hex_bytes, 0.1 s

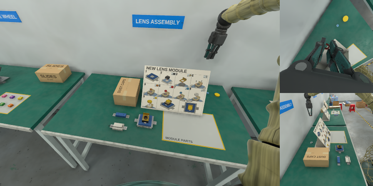R 481 361 814, -5 100 2, 22 3 -97, 14. Base. Camera 666, 0 65 76, 100 0 0

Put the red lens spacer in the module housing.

6DF87F7978117E7842FF8800800800
